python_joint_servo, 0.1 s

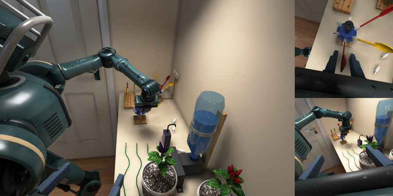R joints -10 37 71 140 -49 93 -21, 239 -285 318, 51 83 -24, 85 -52 2, 110. L joints 103 15 -108 85 92 -102 -32, 490 128 145, 3 48 -88, 99 -14 -4, 30. Torso joints 373. Base. Camera 277 -488 619, 30 80 -52, 94 -33 4
right.servo_j([-0.176, 0.645, 1.238, 2.446, -0.863, 1.624, -0.359])
right.gripper.move(0.110)
left.servo_j([1.804, 0.256, -1.894, 1.475, 1.602, -1.784, -0.565])
left.gripper.move(0.030)
torso.move(0.373)
base.move(0.000, 0.000, 0.000)

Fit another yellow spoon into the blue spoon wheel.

right.servo_j([-0.177, 0.641, 1.238, 2.447, -0.863, 1.626, -0.362])
left.servo_j([1.873, 0.223, -1.909, 1.449, 1.679, -1.789, -0.581])
left.gripper.move(0.036)
torso.move(0.374)
